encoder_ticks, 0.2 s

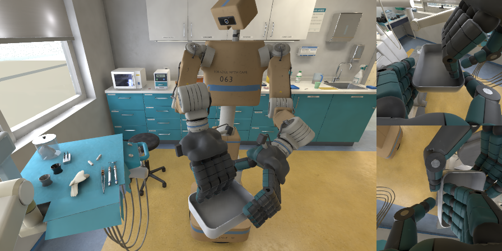R joints 58 15 59 -154 100 162, 733 -188 87, 23 18 -96, 83 47 29, 17, tips 0 -23 180, 43 20 183, 14 20 183, -14 20 183, -43 20 183. L joints 52 -3 55 -136 60 -140, 758 -108 80, 44 -72 -53, -86 -51 -2, 114, tips 0 69 181, 43 -71 184, 14 -71 184, -14 -71 184, -43 -71 184. Torso joints 683. Camera 1129 -235 490, -89 -3 -45, -3 100 0
2712,2222,2715,295,3184,3892,17,0,-23,180,43,20,183,14,20,183,-14,20,183,-43,20,183,2640,2014,2670,506,2734,461,114,0,69,181,43,-71,184,14,-71,184,-14,-71,184,-43,-71,184,683

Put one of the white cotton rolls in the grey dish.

2712,2222,2715,295,3184,3892,28,0,-29,180,43,26,183,14,26,183,-14,25,183,-43,25,184,2640,2014,2671,507,2734,461,99,0,45,182,43,-62,185,14,-62,185,-14,-62,185,-43,-62,185,683
